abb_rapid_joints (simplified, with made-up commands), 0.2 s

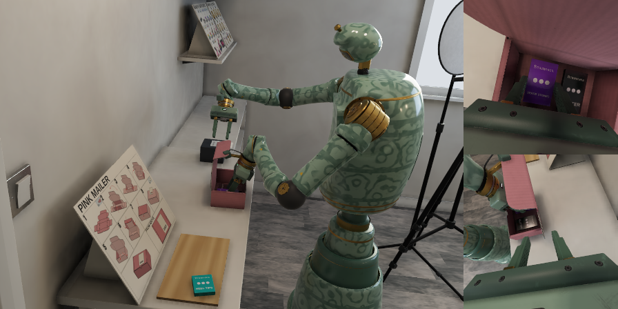R joints 72 31 -57 76 124 -96 -30, 566 -108 990, -2 61 -79, 100 8 4, 44. L joints 42 18 -59 103 57 -118 106, 484 78 841, 41 5 -91, 13 -99 0, 53. Torso joints 336. Base. Camera 269 1468 1551, 14 -92 -37, -98 -18 7
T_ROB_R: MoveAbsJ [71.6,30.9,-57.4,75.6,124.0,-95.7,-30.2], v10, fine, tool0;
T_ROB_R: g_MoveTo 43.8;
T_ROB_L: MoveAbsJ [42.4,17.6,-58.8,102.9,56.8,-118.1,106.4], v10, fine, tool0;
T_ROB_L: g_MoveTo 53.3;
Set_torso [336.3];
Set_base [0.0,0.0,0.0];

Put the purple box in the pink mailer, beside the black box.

T_ROB_L: MoveAbsJ [41.6,18.1,-59.7,101.3,54.0,-114.2,104.5], v80, fine, tool0;
T_ROB_L: g_MoveTo 68.3;
Set_base [0.1,0.0,0.0];
